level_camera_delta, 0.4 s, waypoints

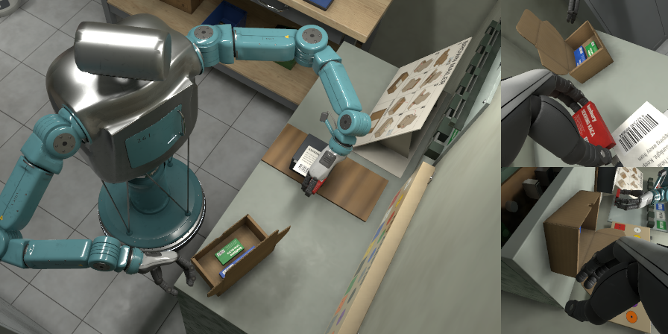R -83 1272 314, 54 59 -60, 78 -7 63, 30, tips 15 24 124, 21 69 126, 4 69 125. L 283 1242 621, 1 100 1, 60 -1 80, 66, tips 15 -5 125, 21 -85 125, 4 -86 125. Base. Camera 2209, 7 88 47, 100 -8 0

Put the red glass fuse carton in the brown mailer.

R500500500500500500501t500500500i500500500m500500500 L354506421500519501485t500493500i500505500m500502499 B500500500
